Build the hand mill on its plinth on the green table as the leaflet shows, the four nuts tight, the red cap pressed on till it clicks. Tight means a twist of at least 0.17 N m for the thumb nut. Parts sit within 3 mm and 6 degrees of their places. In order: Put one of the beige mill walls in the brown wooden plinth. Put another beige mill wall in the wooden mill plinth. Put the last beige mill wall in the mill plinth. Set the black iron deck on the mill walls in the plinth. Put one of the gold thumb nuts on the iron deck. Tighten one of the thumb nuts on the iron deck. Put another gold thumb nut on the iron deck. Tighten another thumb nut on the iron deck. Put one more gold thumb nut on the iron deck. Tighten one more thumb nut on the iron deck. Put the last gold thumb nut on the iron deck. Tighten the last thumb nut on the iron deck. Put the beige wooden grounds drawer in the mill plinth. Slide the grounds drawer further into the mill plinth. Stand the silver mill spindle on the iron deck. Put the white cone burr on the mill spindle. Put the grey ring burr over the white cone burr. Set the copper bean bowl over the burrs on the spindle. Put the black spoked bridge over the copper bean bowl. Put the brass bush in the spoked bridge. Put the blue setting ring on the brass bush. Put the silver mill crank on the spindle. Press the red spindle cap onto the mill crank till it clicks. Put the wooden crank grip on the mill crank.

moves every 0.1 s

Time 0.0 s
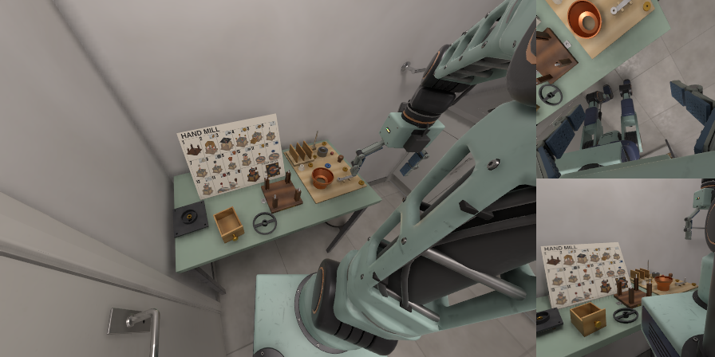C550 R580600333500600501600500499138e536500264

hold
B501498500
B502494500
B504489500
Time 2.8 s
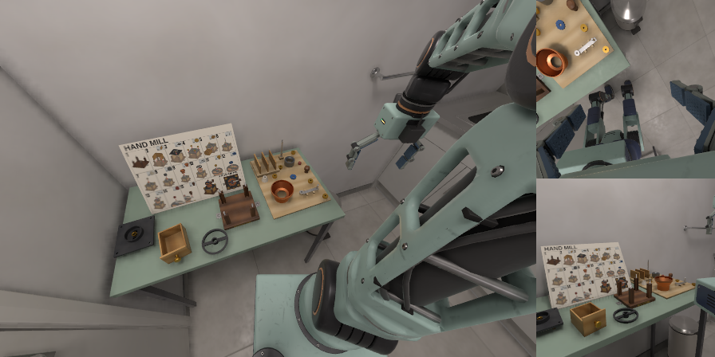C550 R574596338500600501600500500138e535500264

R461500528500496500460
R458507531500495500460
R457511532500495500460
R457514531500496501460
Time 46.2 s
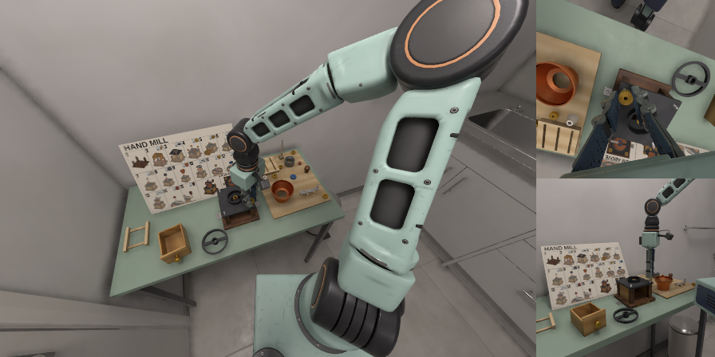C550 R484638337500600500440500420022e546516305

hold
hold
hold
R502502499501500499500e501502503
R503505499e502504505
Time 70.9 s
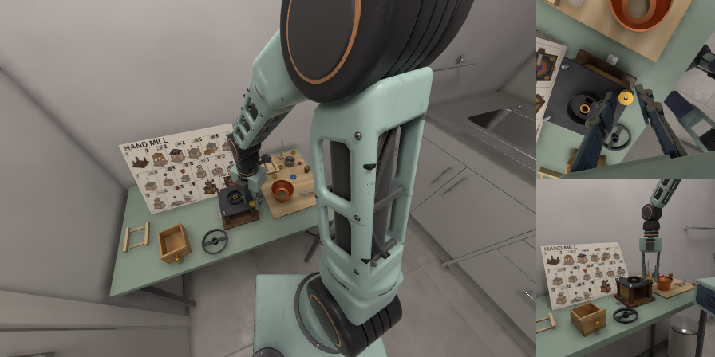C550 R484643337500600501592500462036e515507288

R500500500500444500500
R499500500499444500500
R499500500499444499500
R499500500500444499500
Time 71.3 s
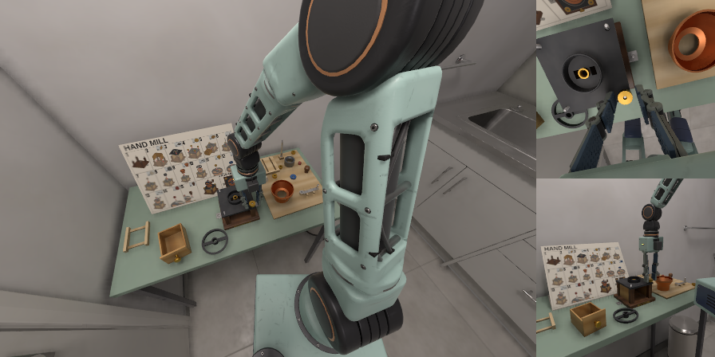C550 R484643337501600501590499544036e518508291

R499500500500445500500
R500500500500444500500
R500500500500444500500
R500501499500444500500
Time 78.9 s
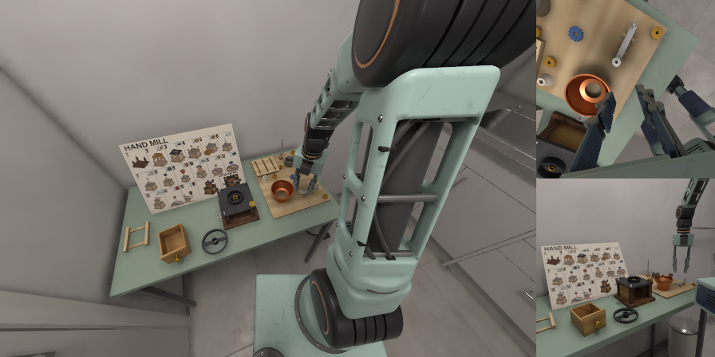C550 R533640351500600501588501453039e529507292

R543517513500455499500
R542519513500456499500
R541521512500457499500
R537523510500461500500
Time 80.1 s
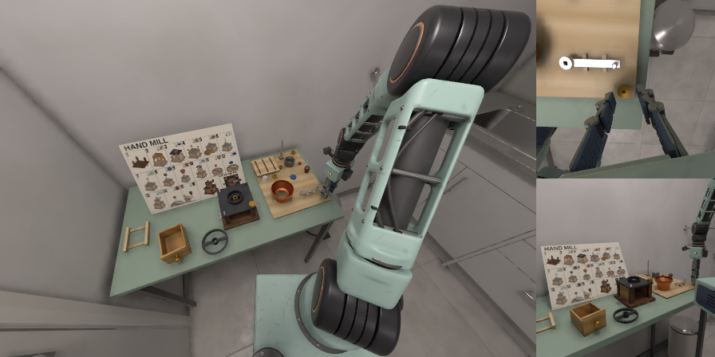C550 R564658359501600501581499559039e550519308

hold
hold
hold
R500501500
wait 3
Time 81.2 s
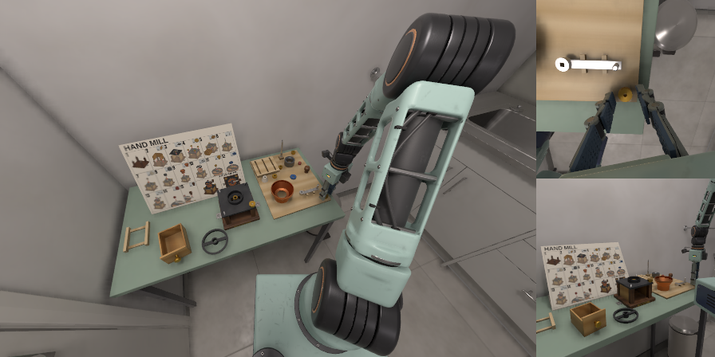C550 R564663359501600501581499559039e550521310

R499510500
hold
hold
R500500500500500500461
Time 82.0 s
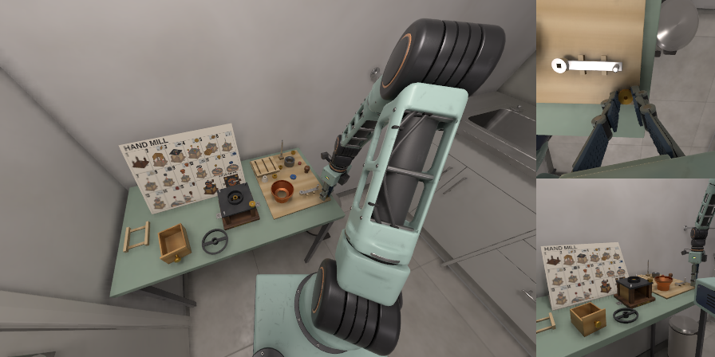C550 R563664359501600501581499559022e551522312

hold
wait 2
R498492500500499500500
R495484500500496500500
R485475499499486500500
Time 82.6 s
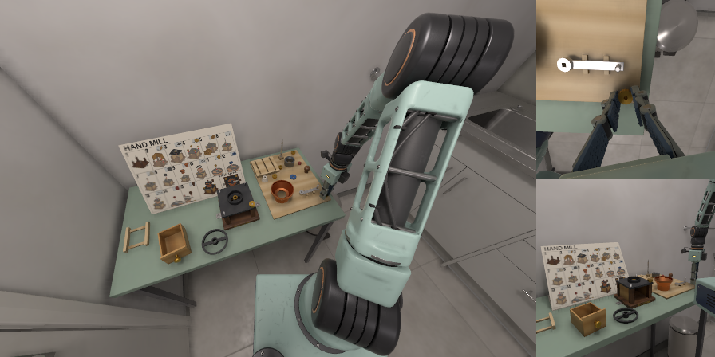C550 R562661359501600501579499561022e550520309

R473472498499476500500
R462472498500467500500
R455474497500460500500
R452478497499457500500
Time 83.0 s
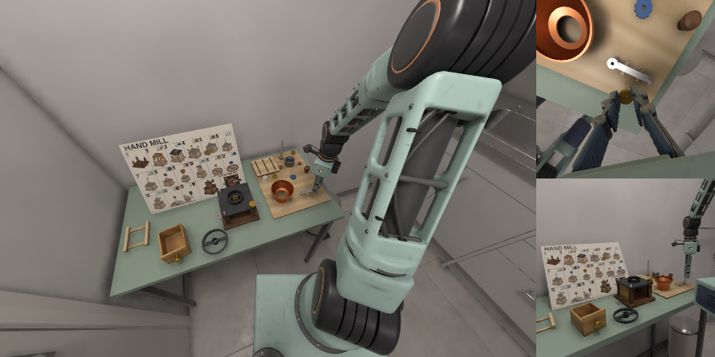C550 R547649358501600501543499590022e545513301

R450481497499456501500
R449484496499456501500
R451485497500457500500
R451487497500456500500
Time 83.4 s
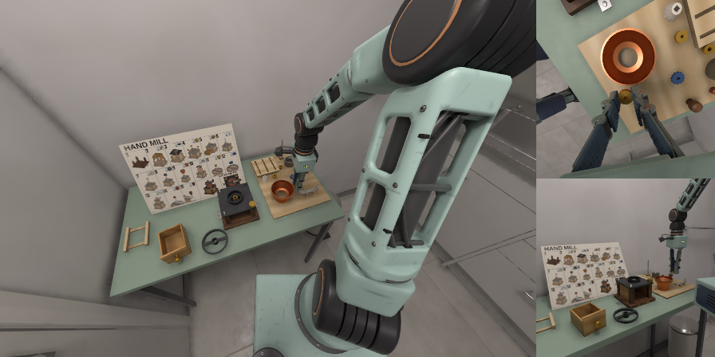C550 R528643357501600500486500599022e540510297

R450488497500455501500
R450490497500456501500
R451490497500456501500
R451491497500457500500
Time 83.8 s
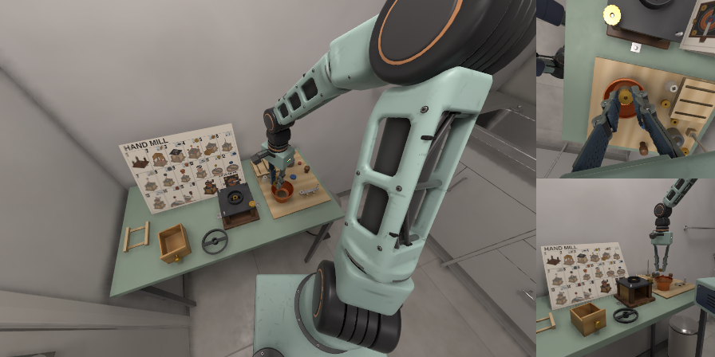C550 R505637356501600501422500563022e537511298

R450492497500456500500e490506511
R451494498500456500500e489508514
R451495497499455501500
R452496497500456501500
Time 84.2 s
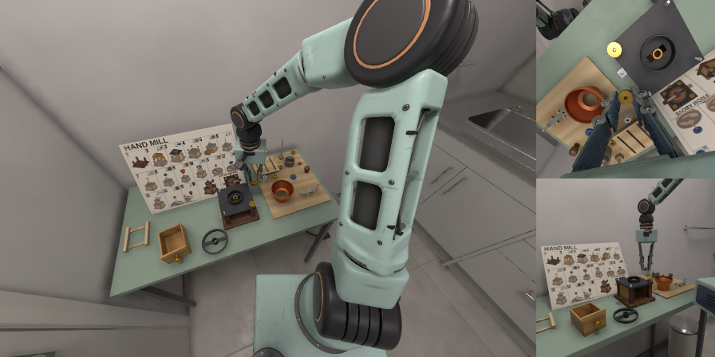C550 R483634355501600500400501501022e533514305

R451497497500456501500
R451499497500457500500
R451502498500456500500
R455506498501459501500
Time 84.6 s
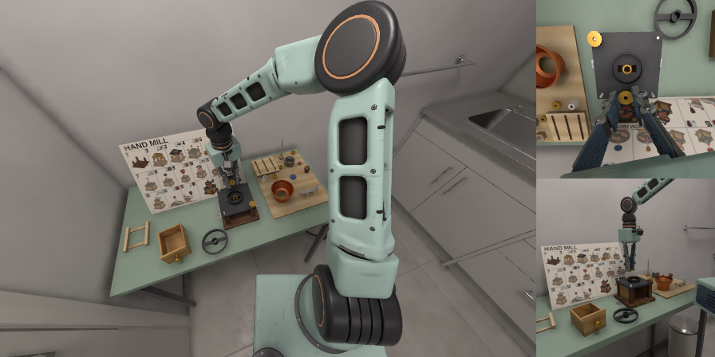C550 R462634355501600500421501439022e527522315

R461509498501465501500
R474511499500476501500
R485512499500486500500
R494508500
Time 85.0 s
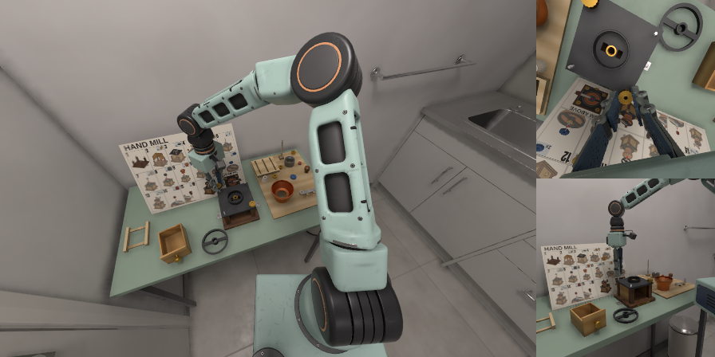C550 R450638354501600500449501414022e521530322

R498503500501499501500
R500500500500500501500
hold
hold
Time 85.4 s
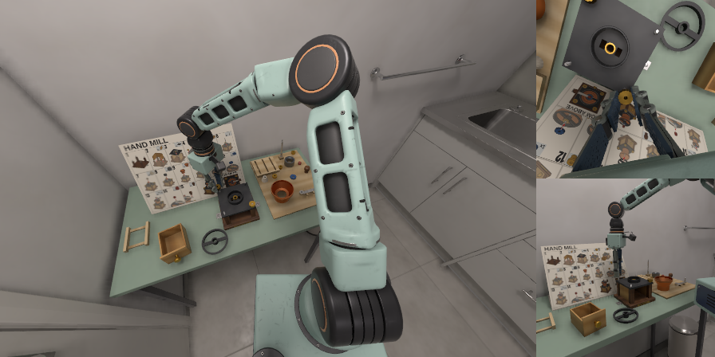C550 R449639354500600501451501413022e520530322

R501501499
R503502499e504504504
R502505500e505507506
R501507500e503508507
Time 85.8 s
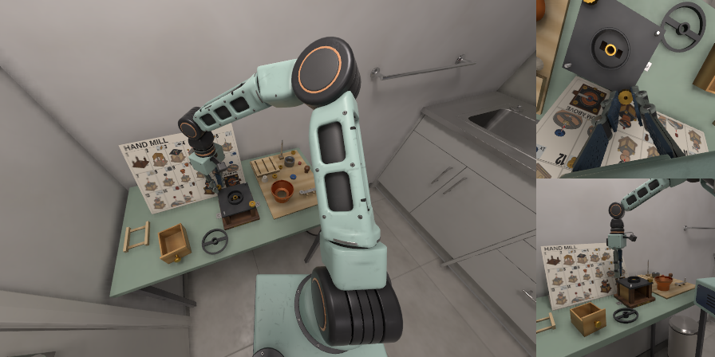C550 R450640354500600501451501413022e522531323

R500507500
R501507500
hold
R500502500
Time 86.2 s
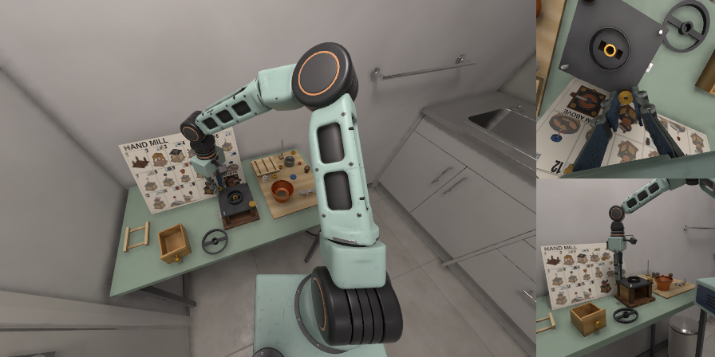C550 R450643354500600501451500413022e522533325

hold
hold
R500501500500512499500
R500501500500526499500
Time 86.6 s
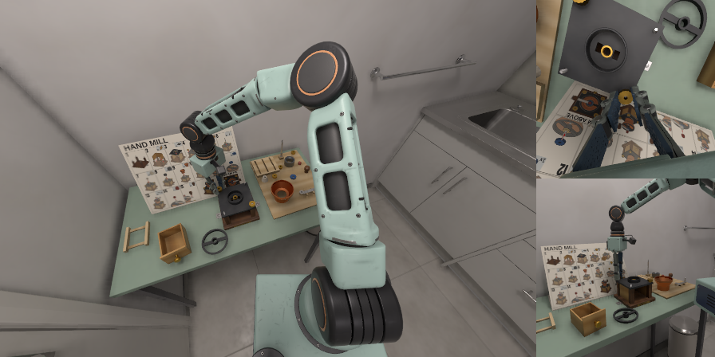C550 R450643354501600500441501420022e521533325

R499501500500540500500
R499501500500550500500
R499501500500555500500
R499501500500556500500
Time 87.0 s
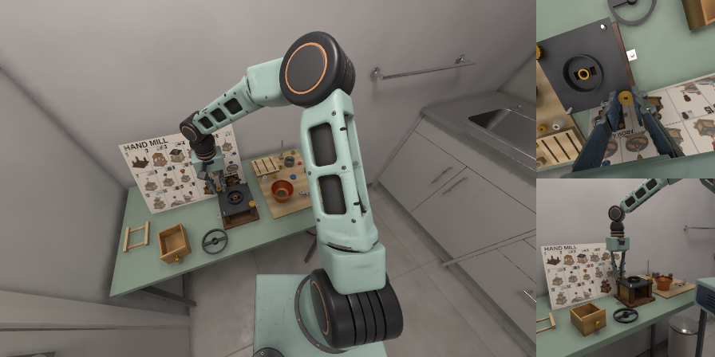C550 R450643354500600500402500481022e517529320

R499501500500557500500
R498501500500558500500
R498501500500558500500
R498501500500556500500
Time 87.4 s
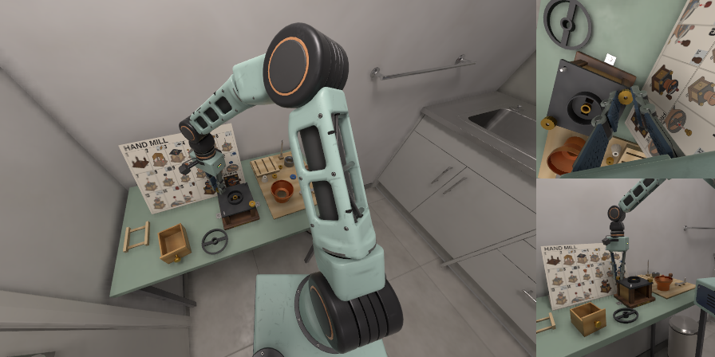C550 R450642354500600500415500553022e510525315

R498501500500557500500
R498501501500557500500
R498501501500557500500
R498501501500556500500
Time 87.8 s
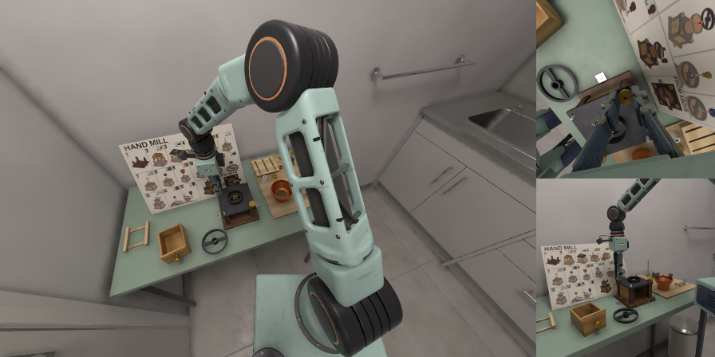C550 R450642355500600500495500600022e505523310

R498501501500557500500
R499501501500557500500
R499501501500557500500
R499501501500556500500
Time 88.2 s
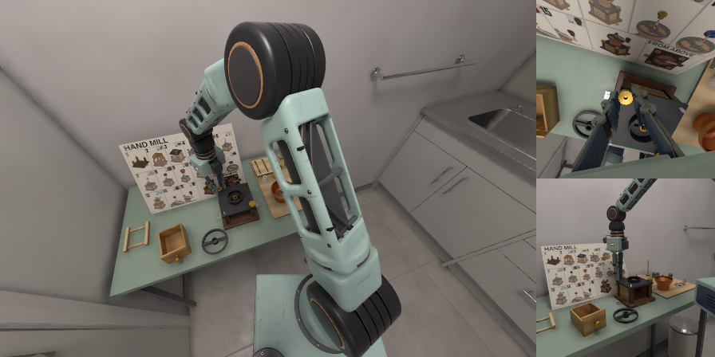C550 R450642355500600500572500569022e499521305

R499501501500556500500
R499501501500556500500
R499501501500557500500
R500501501501556500500
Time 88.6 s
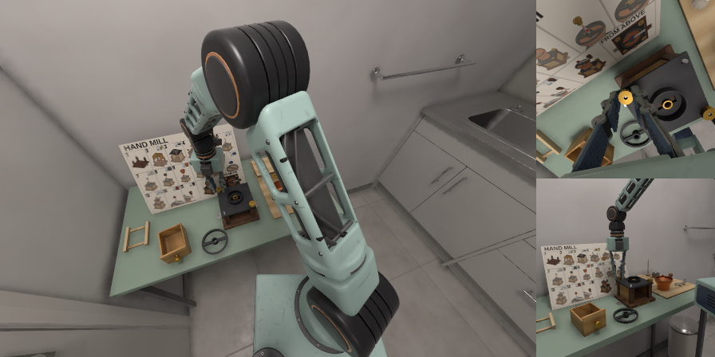C550 R450642355500600500600500492022e494521301

R500500501501557500500
R500500501500557500500
R500500500500557500500
R500500500501556500500
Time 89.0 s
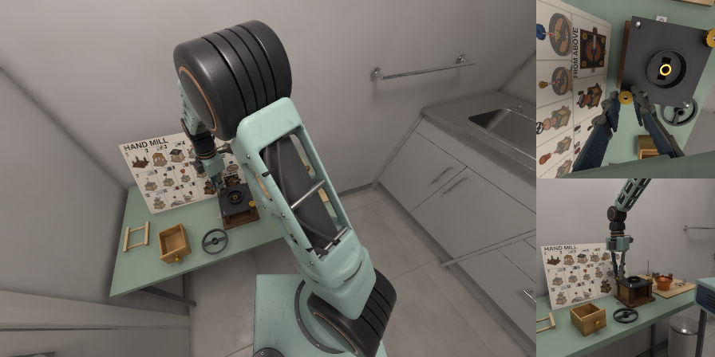C550 R450642355500600500568500427022e489521296

R500500500501557499500
R500500500500557499500
R500500500500556500500
R500500499500557500500
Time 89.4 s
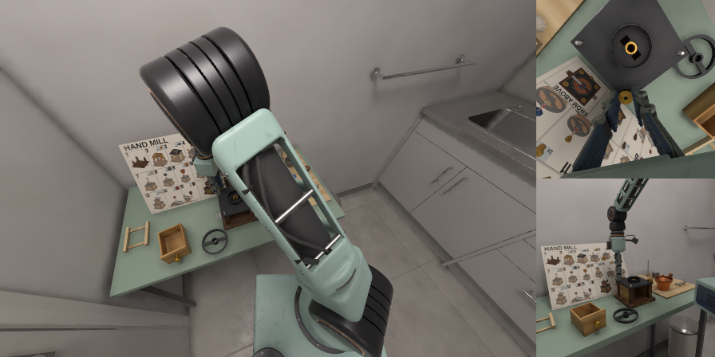C550 R450642355499600500479500402022e483522292

R499500499500556499500
R499500499500555499500
R499500499500545500500
R499500499500532500500
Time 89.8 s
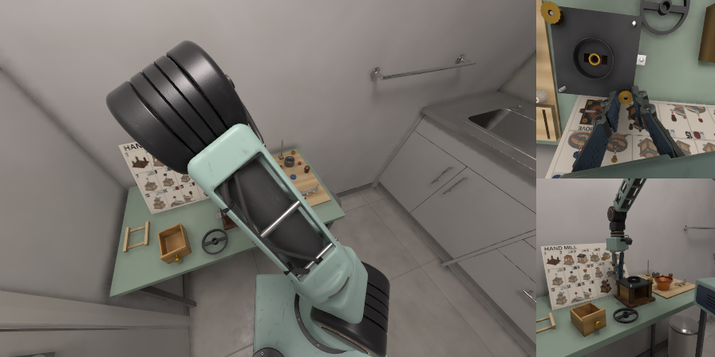C550 R450642354499600500419499441022e478524287

R499500499500517499500e491504493
hold
R499500499500501500500
hold
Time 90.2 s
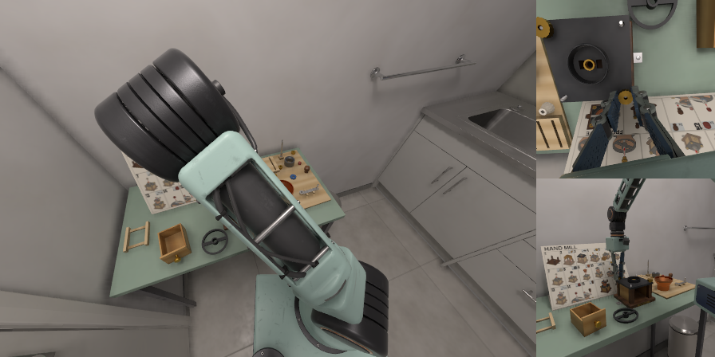C550 R450642355499600500413500450022e476525286

hold
R499500499500499500514
hold
hold
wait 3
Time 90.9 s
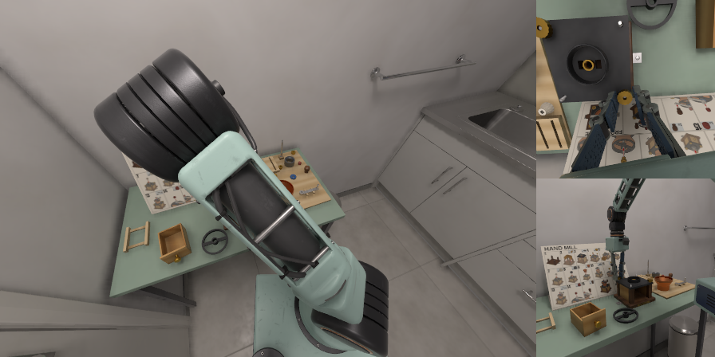C550 R450642354499600500413499450028e476525286

hold
hold
R501500500500498500500
R501500500500488500500
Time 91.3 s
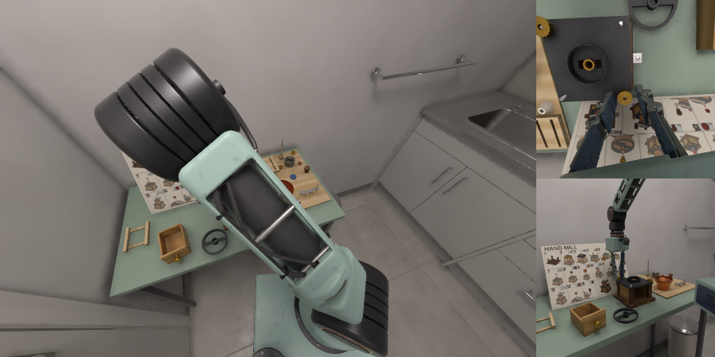C550 R450642354499600500415500447036e476525286

R500500500500476500500
R500500501500462500500
R500500501500450500500
R501500501500446500500
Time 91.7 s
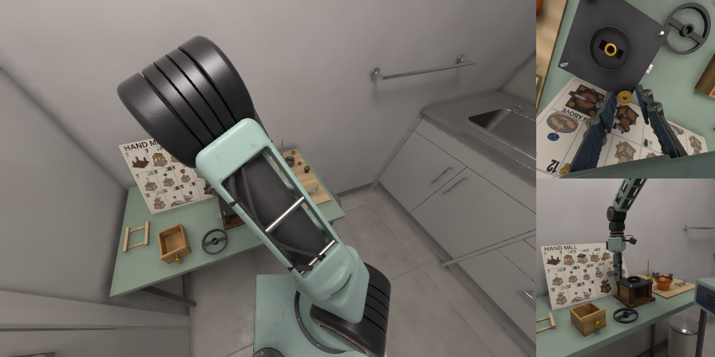C550 R450642354500600500462500407036e479523289

R501500501500445500500
R501500501500445500500
R500500501500445500500
R500500500499445500500
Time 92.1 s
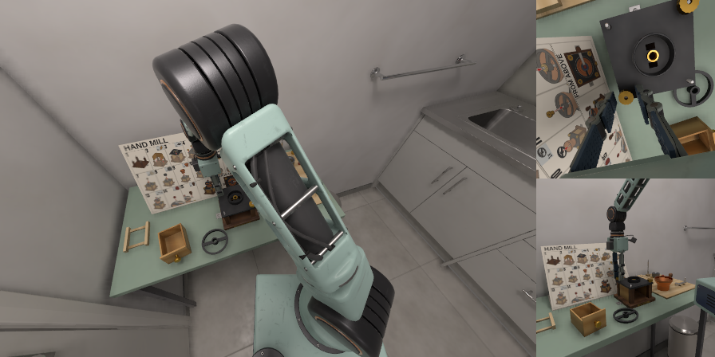C550 R450642355500600501543500410036e485522293

R499500500499445500500
R500500501500444501500
R500500501500444501500
R500500500500444500500
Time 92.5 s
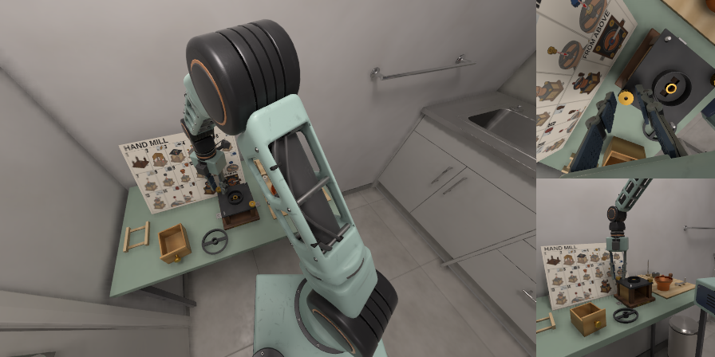C550 R450642355500600501596500472036e491521298

R499500500500445500500
R499500500500445500500
R500500500500445500500
R499501500500444500500
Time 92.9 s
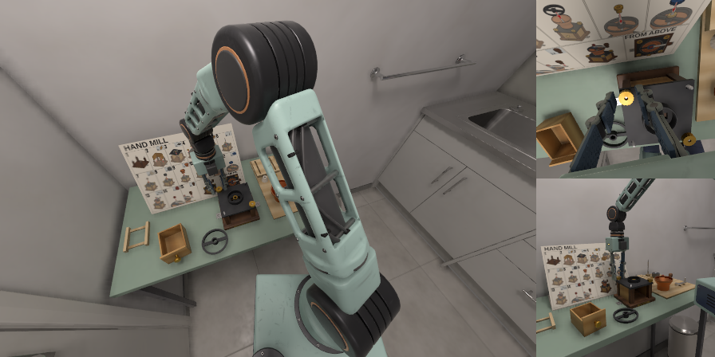C550 R450642355500600501591500543036e496521302

R500501500499444500500
R500500500500445500500
R500500499500445500500
R499500499500444500500
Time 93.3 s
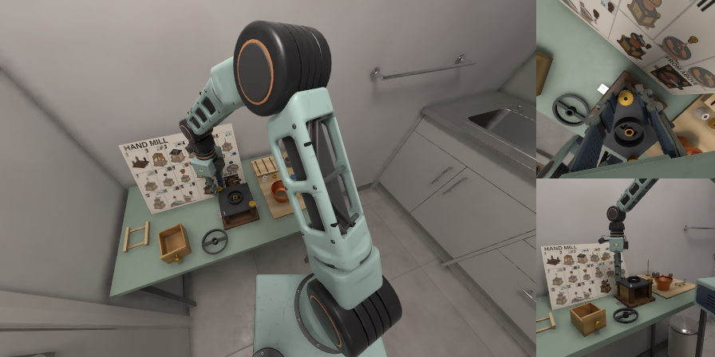C550 R450643355500600500519500598036e502522307

R499500500500444500500
R500500500500445500500
R501500499500445500500
R501500499500445500500
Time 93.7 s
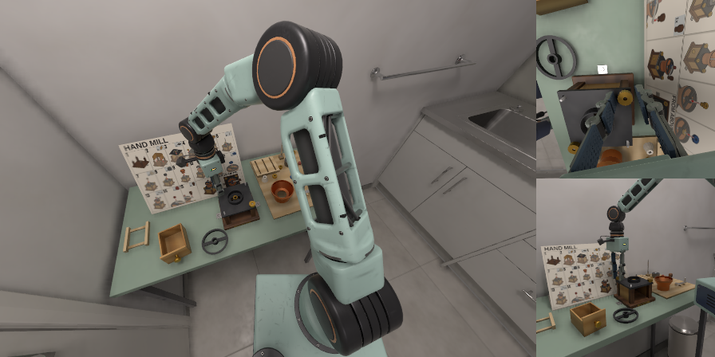C550 R450643354500600500439500579036e507523312

R501500499500444500500
R500501500500445500500
R500501500500444500500
R501500500500445500500
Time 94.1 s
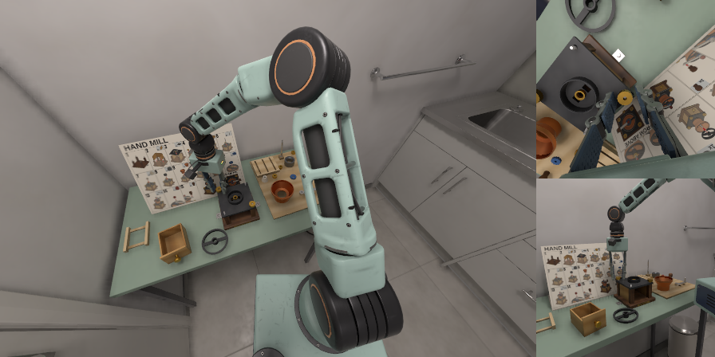C550 R450643354501600500400501508036e513526317

R501500500500444500500
R501500500500444500500
R500501500500447500500
R500501500500456500500
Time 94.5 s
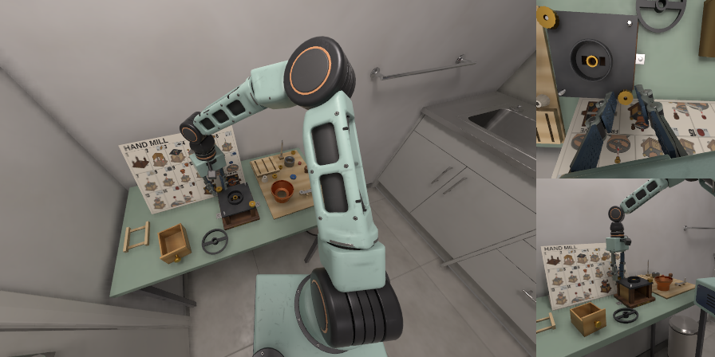C550 R450643354501600501425501434036e518530322

R500500500500469500500
R500500500499483500500
R500500500499494500464
hold
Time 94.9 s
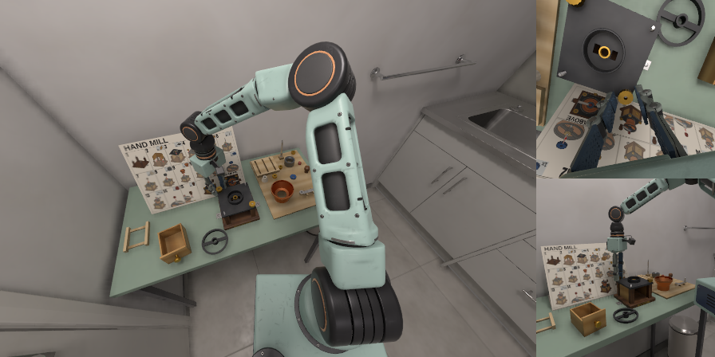C550 R450643354501600500442500419034e520533324

R500500500
hold
hold
hold
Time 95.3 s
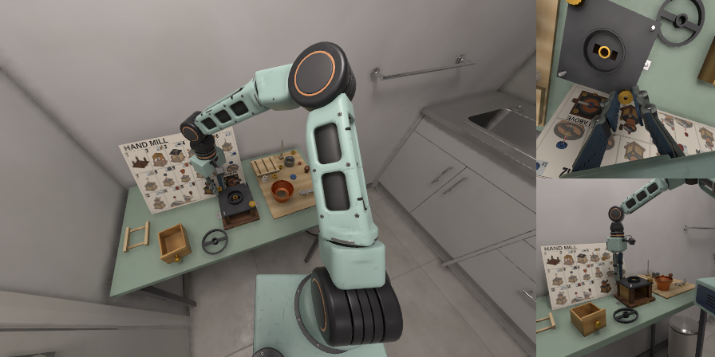C550 R450643354501600500441500419023e521533324

R500500500500503500500
R500500500500512500500
R500500500500524500500
R500500499500539500500
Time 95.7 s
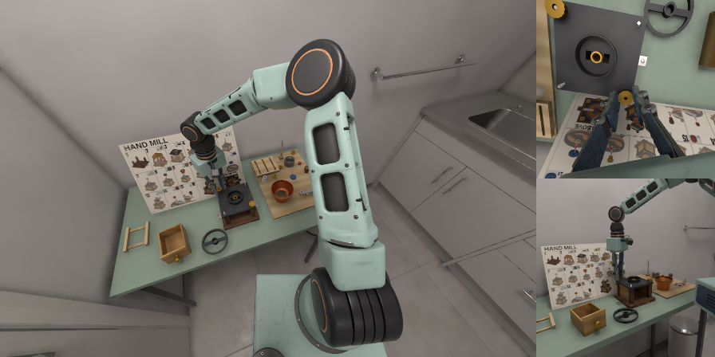C550 R450643354501600500427500431023e519531323

R499500499500549500500
R499500499500554500500
R499500499500555500500
R499500500500555499500
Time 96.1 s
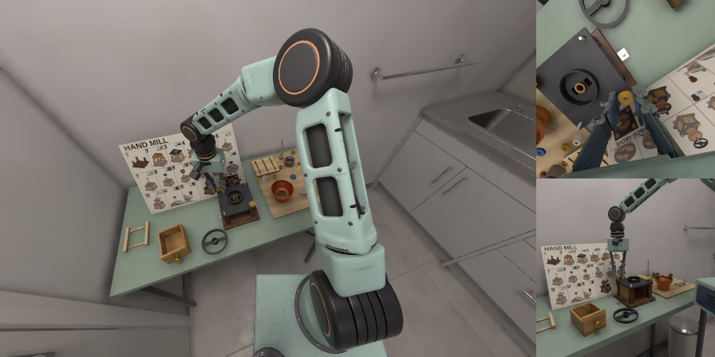C550 R450643354500600500401500513023e514527318

R499500500500556499500
R498500500500556500500
R498500500500555500500
R498500500500556500500
